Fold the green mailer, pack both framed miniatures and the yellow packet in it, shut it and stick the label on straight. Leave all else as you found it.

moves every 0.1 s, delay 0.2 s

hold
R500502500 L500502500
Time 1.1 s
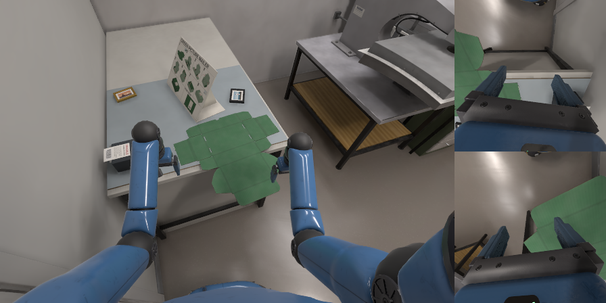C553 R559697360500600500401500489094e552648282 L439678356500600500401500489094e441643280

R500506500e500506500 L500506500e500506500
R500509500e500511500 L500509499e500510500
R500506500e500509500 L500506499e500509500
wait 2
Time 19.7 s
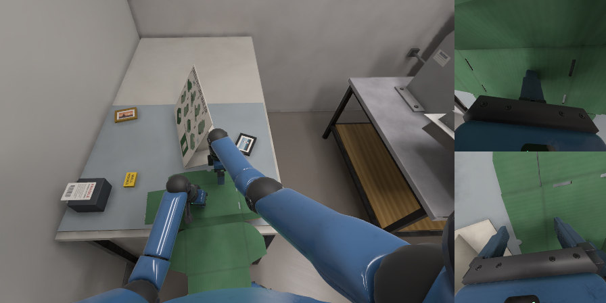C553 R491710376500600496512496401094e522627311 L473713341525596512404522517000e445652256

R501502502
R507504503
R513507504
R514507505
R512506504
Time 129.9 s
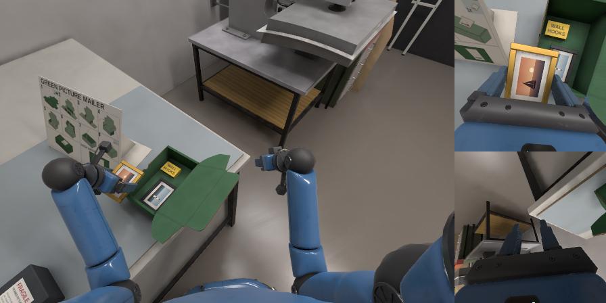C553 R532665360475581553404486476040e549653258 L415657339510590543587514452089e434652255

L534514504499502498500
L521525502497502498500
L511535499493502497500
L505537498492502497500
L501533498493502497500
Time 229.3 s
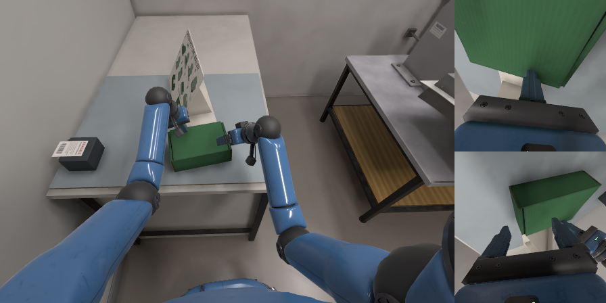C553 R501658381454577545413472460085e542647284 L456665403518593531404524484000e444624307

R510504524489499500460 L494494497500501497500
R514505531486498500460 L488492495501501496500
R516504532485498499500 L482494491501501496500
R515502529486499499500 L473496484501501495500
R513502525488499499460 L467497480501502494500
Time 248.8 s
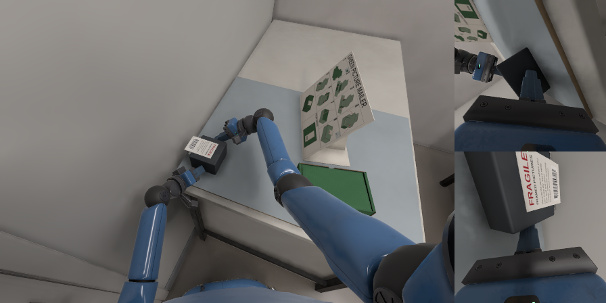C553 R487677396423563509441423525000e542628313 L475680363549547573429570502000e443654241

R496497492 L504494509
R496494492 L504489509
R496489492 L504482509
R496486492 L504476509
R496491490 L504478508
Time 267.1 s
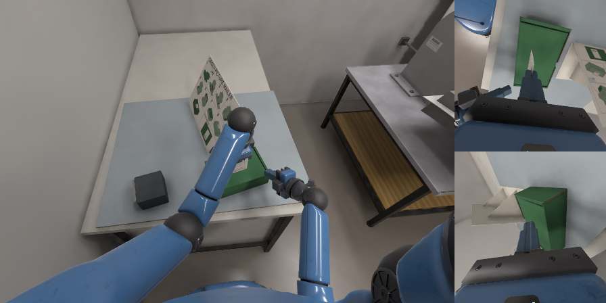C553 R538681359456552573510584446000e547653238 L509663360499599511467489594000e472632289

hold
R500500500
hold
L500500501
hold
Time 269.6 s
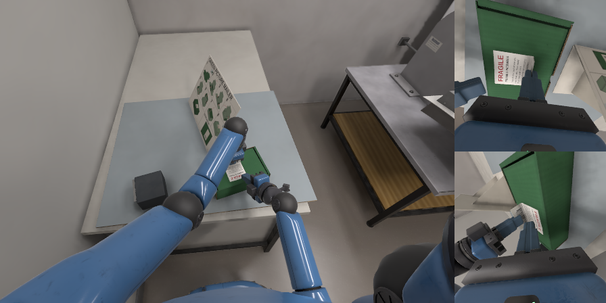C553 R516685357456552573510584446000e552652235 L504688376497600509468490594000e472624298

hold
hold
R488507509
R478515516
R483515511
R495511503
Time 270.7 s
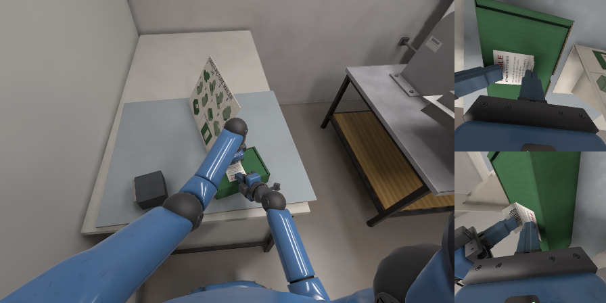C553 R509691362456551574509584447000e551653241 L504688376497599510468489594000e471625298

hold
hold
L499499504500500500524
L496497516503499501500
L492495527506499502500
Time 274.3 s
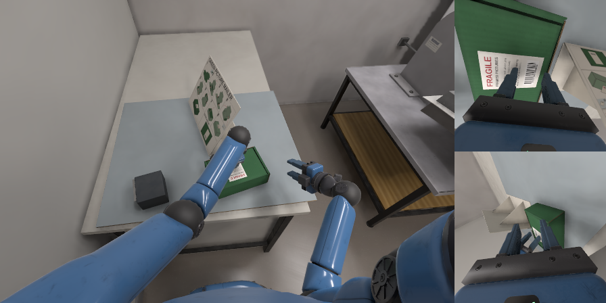C553 R559675361456552573510584447040e548654248 L503690380491596525468473591050e472628294

R499499498 L480485482505500502500
L473487476507500503500
L468489472508500503500
L465489470508499503500
L465488470508500503500
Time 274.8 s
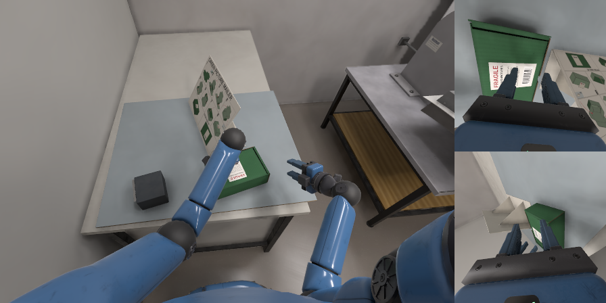C553 R559675361456552573510584447040e548654248 L495681373488593534469464588050e466639283

L465488470508500503500
L467489472508500504500
L469490474507500504500
L474491478506499503500
L480493483505499502500
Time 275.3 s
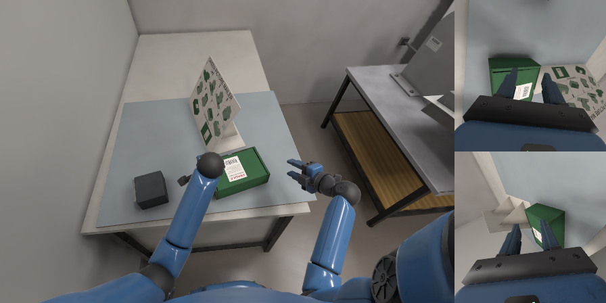C553 R559675361456552573510584446040e548654248 L476674357483586548471449581050e453650260

L489496491
L497499497
L500500500
hold
R499499501498500501500 L501500500500499499500
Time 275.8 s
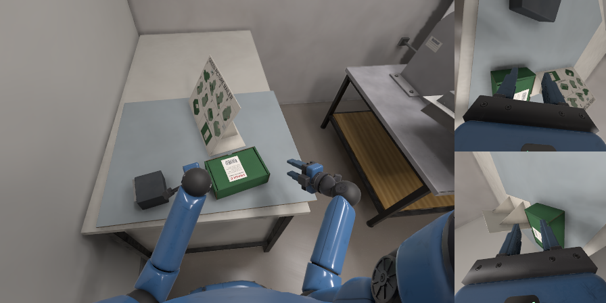C553 R559675361456552573510584447040e548654248 L468671349481582554472442577050e448653250

R492496504491503508500 L506498497502491491500
R484493508483507515500 L512495493505482483500
R481492510479509518500 L514494492506477480500
R481492510478509519500 L515494492505477479500
R481491510478509519500 L515494492505477479500
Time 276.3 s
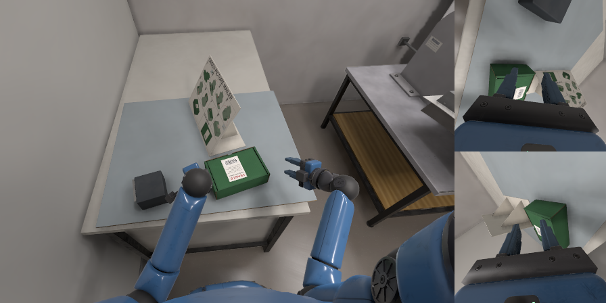C553 R555673363453556568497576436040e550654251 L470670348484582555455445570050e448653250

R481491510478509519500 L515494493506477479500
R480490510478510518500 L514494493506477479500
R481490510477510517500 L514493492505477479500
R481491510476511514500 L514493492503478478500
R482491509475512512500 L514494492502478478500
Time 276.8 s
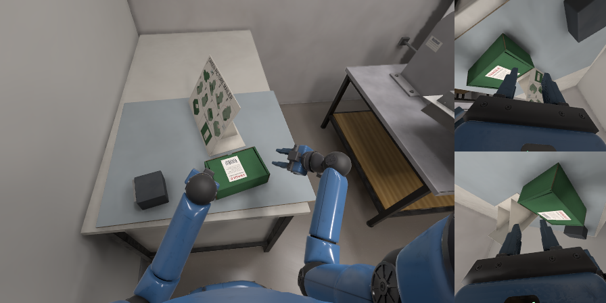C553 R545669369443562553462537415040e554652264 L478667344492581558413466535050e447653247

R482491509475513511500 L515494492501478478500
R481491510474512510500 L515494492501478477500
R481491510474512510500 L514494492501478477500
R482490509475513510500 L514494492501478478500
R482490509475514508500 L515493493500478478500
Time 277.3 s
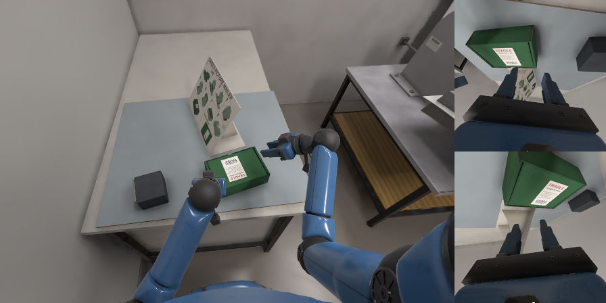C553 R534664374437569536440486421040e556649279 L486663339501581559400506494050e447653245

R482490510474514506500 L515493492500478477500
R482491510474515503500 L514493492499478477500
R482491510474515501500 L514494492497478477500
R482491509474515501500 L514494492496479477500
R483491509474515501500 L515494492496479477500
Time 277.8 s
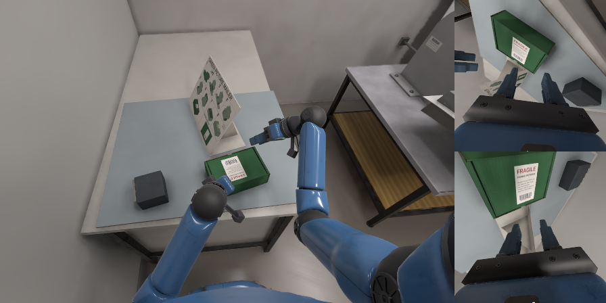C553 R526659379434573520429449452040e554642294 L493660335509579561419542458050e446653244

R482490509474515500500 L515494492496479477500
R483490509476515500500 L514493492495479477500
R490494505486509500500 L514493492495479477500
R497498501495503501500 L514493492496480479500
L509496495498487487500
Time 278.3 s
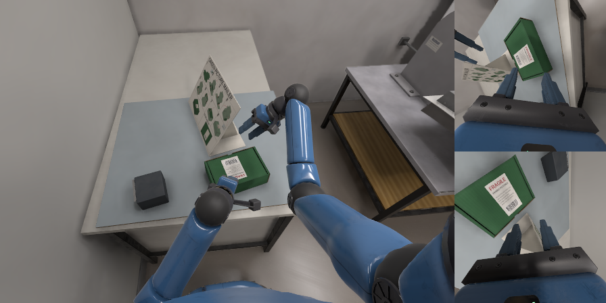C553 R515654385436577499423436507040e551632309 L502656330519577560471563428050e447653243

hold
hold
L499500500
hold
hold
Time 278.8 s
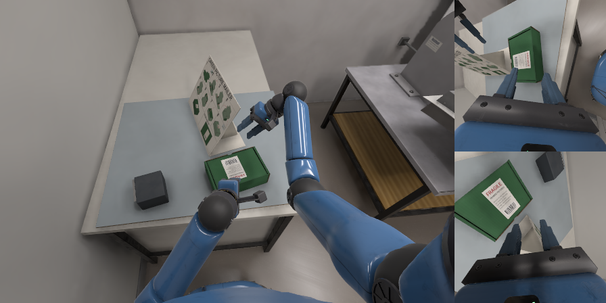C553 R514653386435576498424436512040e551631310 L506654328523575561499563423050e447653243

hold
R500500500
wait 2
L499500500 B500500501
B502503508
B505508521
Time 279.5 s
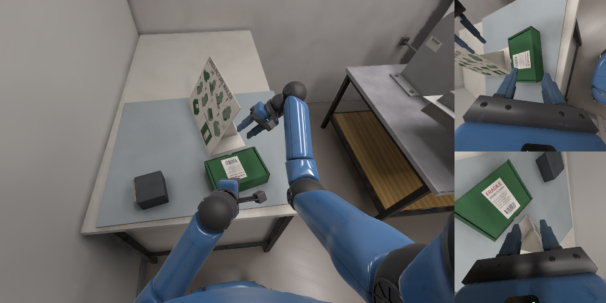C553 R514653386435576498424436512040e551631310 L506654328523575561499563423050e447653243

B508513536
R495500501500500499500 L496500501 B511518549
B513522560
B515524567
B515525570
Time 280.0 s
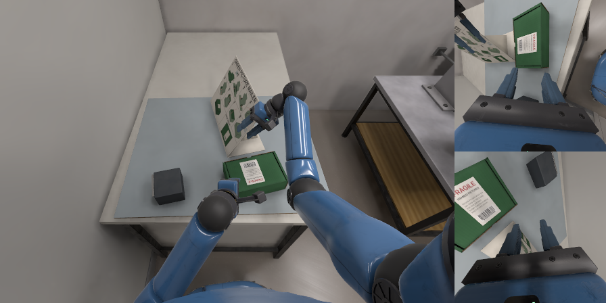C553 R514653386435576498424436512040e553631309 L505654328523575562499563423050e447653243

B514525570
B513524567
B512521559
B511517549
B508513536
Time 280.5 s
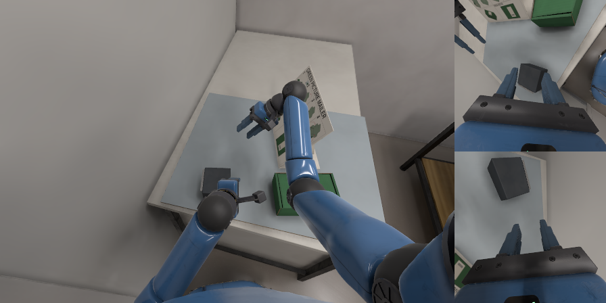C554 R514654386436577498424436512040e554631308 L506654328523576561499563423050e449653243

B505507522
hold
hold
hold
hold
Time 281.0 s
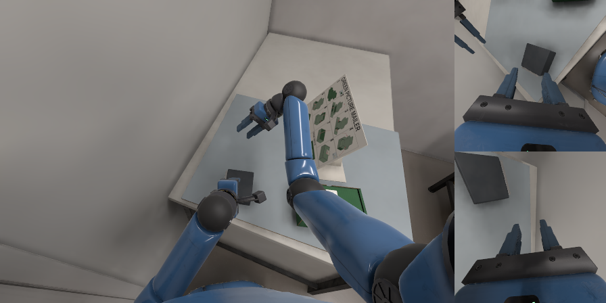C554 R514654385436577498424437512040e552631310 L506654328523575561499563423050e448653242

R498500500
hold
hold
hold
hold
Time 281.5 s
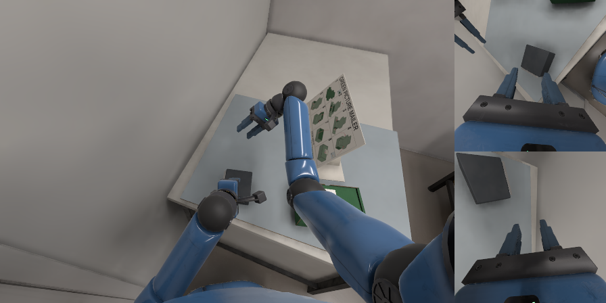C553 R514653386436577498424436512040e551631310 L506654328523575561499563423050e447653242

hold
R501500499 L501501499
R499505500e500506500 L499505500e500506500
R499513500e500514500 L499513500e500514500
R499521500e500520500 L499520500e500520500
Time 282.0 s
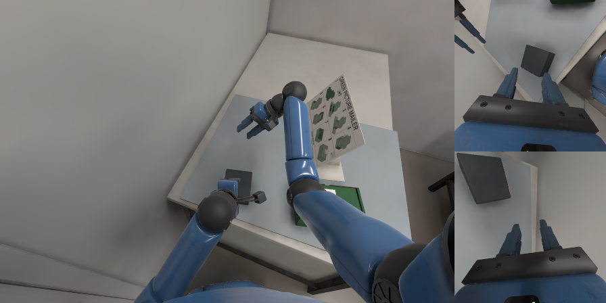C553 R514654386436576498424436512040e550631310 L505655328523575561499563423050e446653243

R500525500e500522499 L500525501e499521498
R500525500e500521499 L501525500e498521498
R500521500e500520500 L501521500e499520499
R500519500e500520500 L500519499e500520500
R500520500e500520500 L499520500e500520500
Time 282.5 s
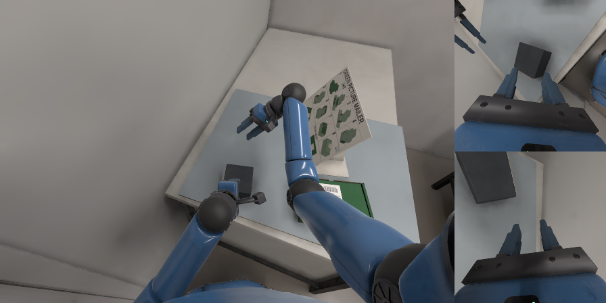C553 R514655385436576498424436512040e550630310 L506656328523575561499563423050e446652242

R500520500e500520500 L499520500e500520500
R500515500e500519501 L500515500e502520502
R500507500e500514502 L501507500e503515503
hold
L500500499
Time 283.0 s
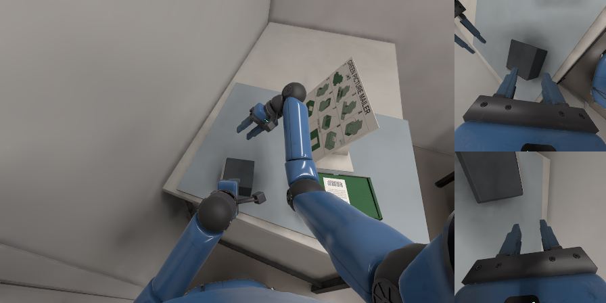C553 R514654386436577498424436512040e551630310 L505655328523575561499563423050e446653242

R500500499
hold
R500501500500500500460 L500500500500500500460
R500506499 L500506501500500500460
R500513497499500500500 L500514501500500500460
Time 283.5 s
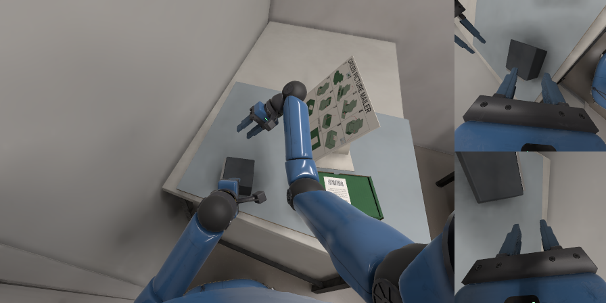C553 R514653386436576498424436512040e551631310 L506654328523575561499563423050e447653243

R501520495 L500520500500501500460
R501524495499499501500 L500524500500501500468
R501526494 L499526500
R500525494498500500500 L500526501
R500524494498500500500 L500524502500501500500
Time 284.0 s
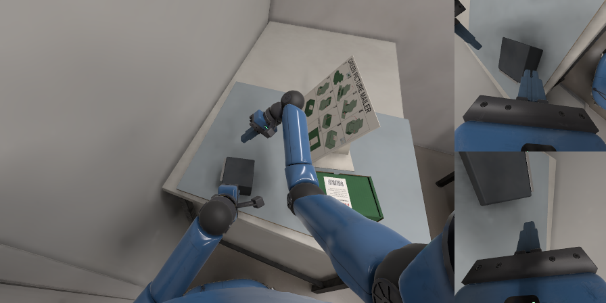C553 R514663384435576496424436512000e551633308 L506664329524576561498563423000e444654240

R500523494 L500521503
R500520492 L501518505
R499516490500500500500 L501516507
R498513489 L501513509
R498510490 L501510509
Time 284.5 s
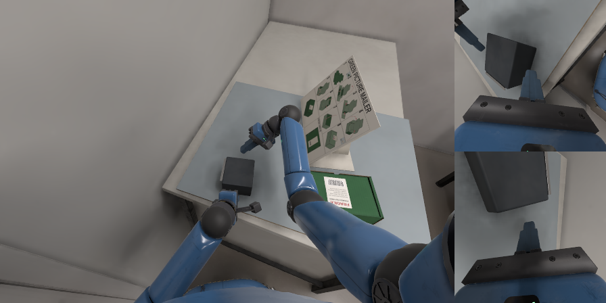C553 R514675380435576495425436514000e551636304 L506676331524576561497563422000e441654237

R499508491 L502507509
R499505491 L502505510
R498502491 L502502509
R498501493 L501501506
R499500494 L501499505
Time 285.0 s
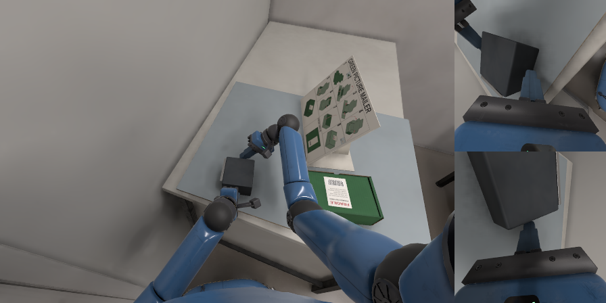C553 R513680374435576494425436514000e550640298 L507681336524576561497563422000e443654239

R499500494 L501499505
R499499493 L501500506
R498500491499499500500 L501500505
R498501489 L501500506
R498502488 L501500508
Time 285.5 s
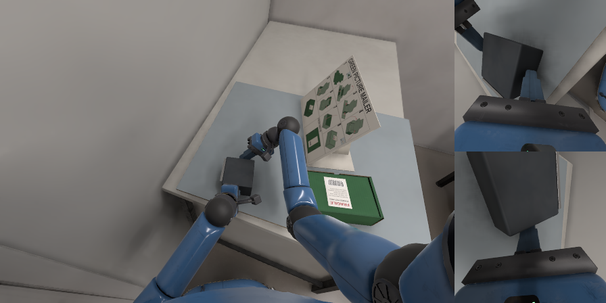C554 R513679373435576496425436513000e550642295 L507681338524576560497563422000e445654241

R497503487
hold
hold
hold
R494504487 L499500511502501499500
R490505488 L495500514
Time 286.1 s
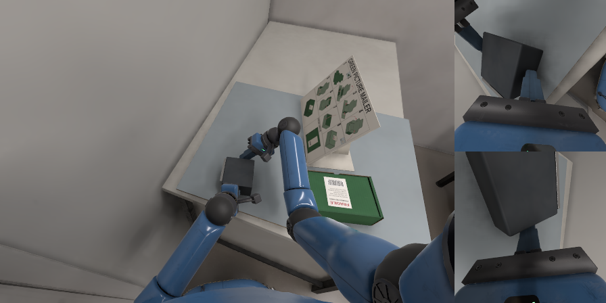C553 R513679373435576499425436513000e550642294 L507681338524577560498562421000e445653242

R486505490495497501500 L489501517503501500500
R483505493495498501500 L483501520503501500500
R480505496495498500500 L479501523503501500500
R478505498495498500500 L476501525
R478506497 L477501525503499500500
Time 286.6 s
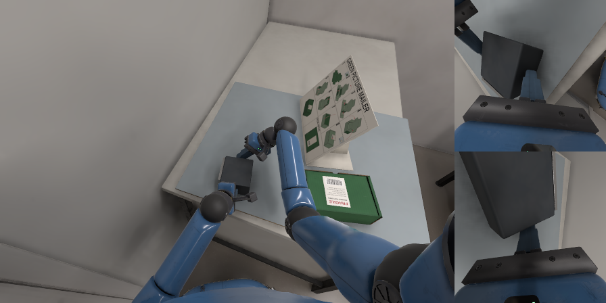C553 R509679375434576500425435514000e548642296 L504681340526577558496561421000e443654242

R480506496 L479502524
R485505493495497500500 L483502521
R489505491 L487502519503497501500
hold
hold
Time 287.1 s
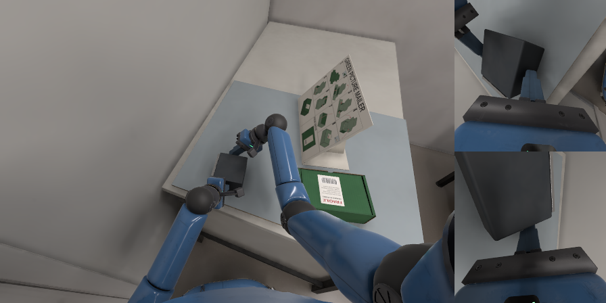C553 R502679379435576501425436516000e545640299 L496680344529577557493561421000e443654242

R493505488
hold
R494505489 L495502514
R496505491 L495501510
R499505495496497501500 L496501504
R501504499 L497500499
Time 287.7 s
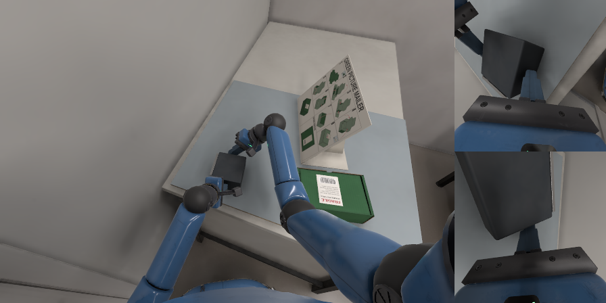C553 R501679379435576501425436516000e545639299 L495680345529577557493562422000e443654242

R504502503 L499500495
R509499503 L506500492
R514499500 L512500493
R515499497 L515500496
R513500495 L514500499
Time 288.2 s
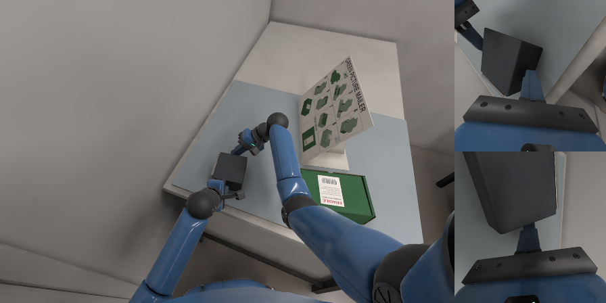C553 R505680379434575497425436516000e548638301 L498680342527576560495563423000e444654239

R507500493 L509500504
R501500491 L504499508
R497500491 L501500508
R497501490 L501500510
R496503488 L502500511
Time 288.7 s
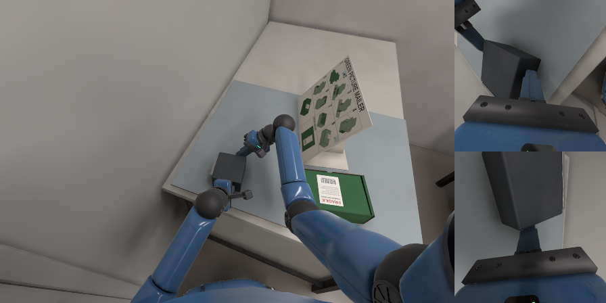C553 R509679377434575498425435516000e549640298 L502681342527576559494563422000e445654242

R495504487 L501500513
R492505488 L498500514
R488506490 L495500516
R484506492 L489500519503498500500
R482505494495497500500 L483500521
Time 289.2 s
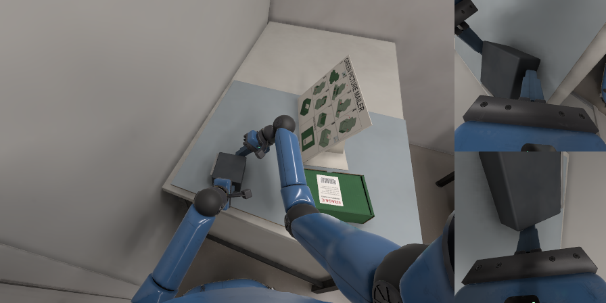C553 R509679377435576502425435516000e548641297 L502681343528577557492561421000e445654243

R479505496 L479501523503497500500
R477506497 L477501525
R479506495496497500500 L478501523
R482506493 L480501521503496501500
R485506491495497501500 L485502519
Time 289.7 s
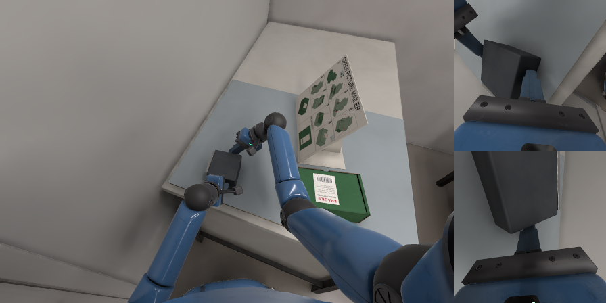C553 R501679381435576502425436517000e545639300 L495680346530577556491561421000e444654243

R488505490 L489502518503496501500
hold
L493502516
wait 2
R492504488 L494500516
R492502488 L494498516
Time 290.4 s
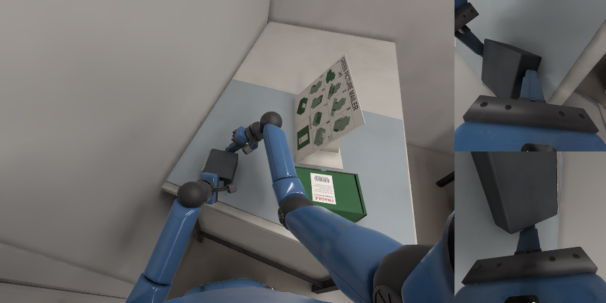C553 R498678382435576503426435517000e544638302 L492680348530577557490562422000e443654243

R493498488 L494493515
R493495488 L495488515
R493491488 L496481515
R494489488 L498475514
R495490486 L501475513
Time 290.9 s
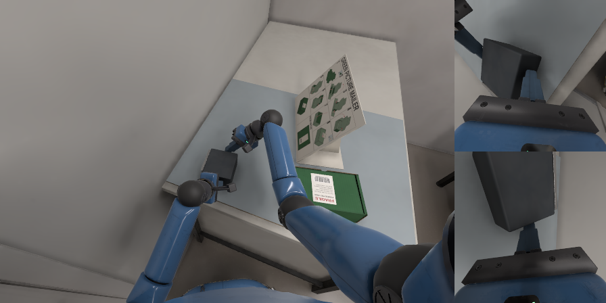C553 R498676382435576502426435518000e544638301 L491680347529578555490560421000e444653243

R496492485 L503478512
L503481512
L503484512
hold
hold
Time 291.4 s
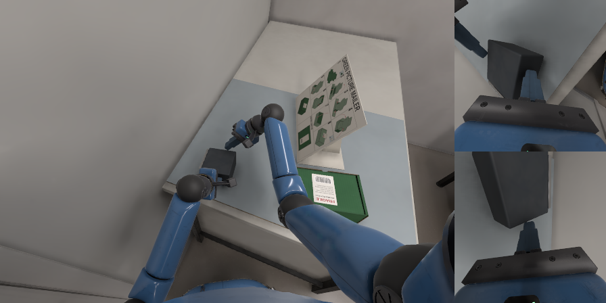C554 R499670382435576503425436517000e544637301 L491675347527579555491558419000e446653245

R496506488 L502492509
R496510491 L502496506
R497513495 L501498502
R497512502 L499499499
R498510509 L497500494
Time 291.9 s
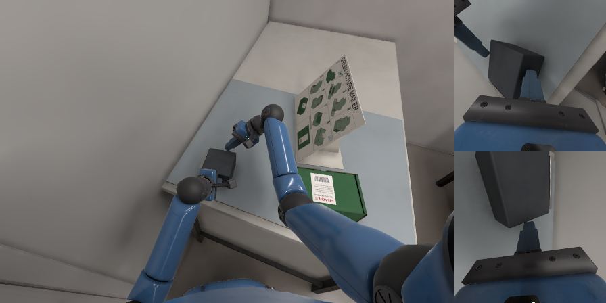C553 R499672382434576500426435517000e544637303 L490675348527578557491561421000e444653245

R501507515498502500500 L494500493
R514496514493510500500 L490503494
R527491507486519500500 L486503496
R530491496484524500500 L483504497
R528496485483525500540 L483504498
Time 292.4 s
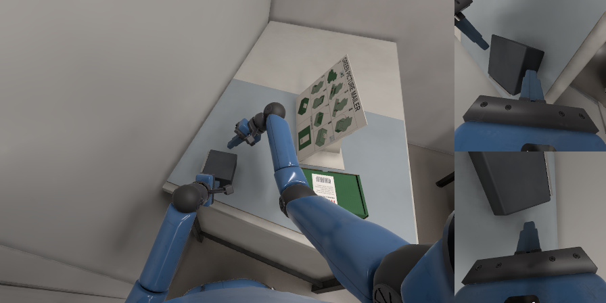C554 R503673386434575499428437530000e546633306 L488676344528576559493563423000e443654238

R526501479482525500540 L485506499
R525503476482525500540 L488508500
R525504475482525500540 L492511500
R524504475482525501540 L496512500
R517507476482525501500 L499512499
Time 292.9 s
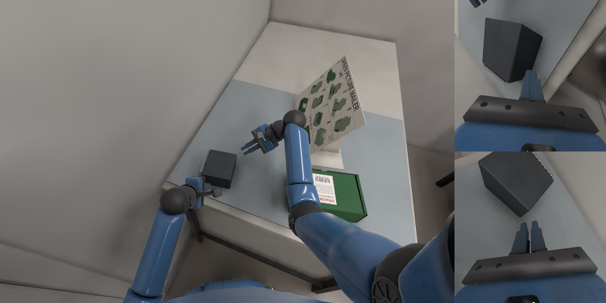C553 R518673377435576505455455577017e552641297 L480679344528575560493563423000e442654235

R509511476482525500500 L500512499
R498515478482525500500 L499511500
R489518480482524500500 L499508500
R486518484485521500500 L499507500
R488515488489516500500 L500507500
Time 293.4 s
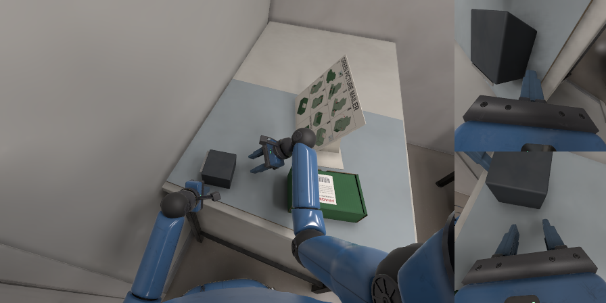C553 R522678364438578510499486599050e552648282 L479686344528575559493563423000e441654233

R494508493494509500500 L500507500
R498502497 L501506500
L500508500
L500510500
hold
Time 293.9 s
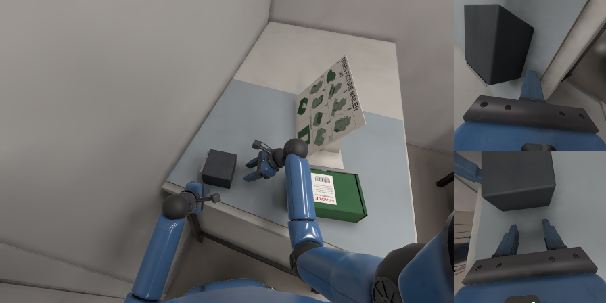C553 R518683360440579512518500598050e551650275 L479688345528575560493564424000e441654233

hold
hold
hold
R499501503
hold
R500501503
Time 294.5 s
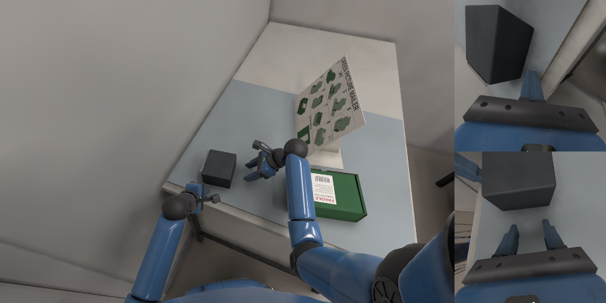C553 R518683360440579512518499598050e550650275 L479688345528574561493565424000e441653233

hold
hold
R489503498499503501500
R478505496499505501500
R477504498500503500500
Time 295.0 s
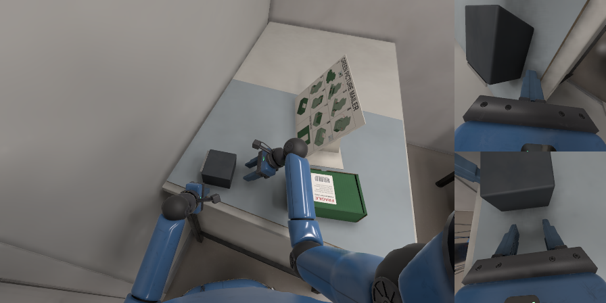C553 R518684361440579512519500598050e550650276 L479688345528574561493565424000e441653233

R482501502
R485501505500502500500
R485502506500504500500
R484501504500508500500
R478500504500511501500
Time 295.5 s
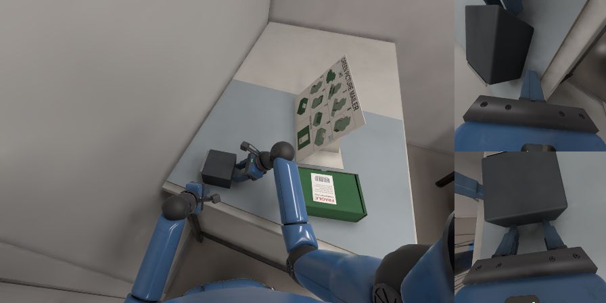C553 R508685360441579515525500597050e548651273 L479688345527574561493565424000e441653233

R473500506500513501500
R471500507501514501500 L502510500
R471499511501512502500
R474499514501508502500
R476499517
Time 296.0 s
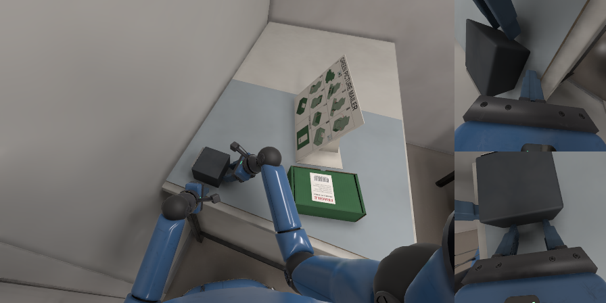C553 R499685361445580525541500591050e546652270 L478688345526574562492565425000e440653233

R478499519501500501500
R479500519501496502500
R482500518501494502500
R484499516501495502500
R487499512501496502500
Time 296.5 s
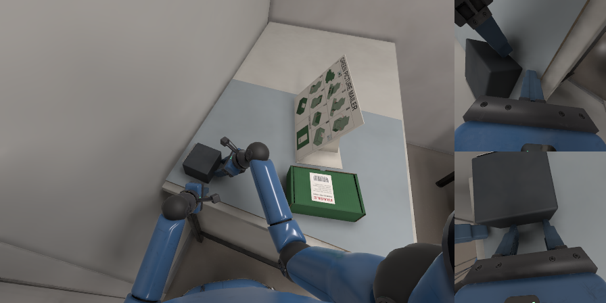C553 R490685368445580526543500590050e543650276 L478688346526574562492565425000e440653233

R489499508
R492499505500499501500
hold
hold
R496501503
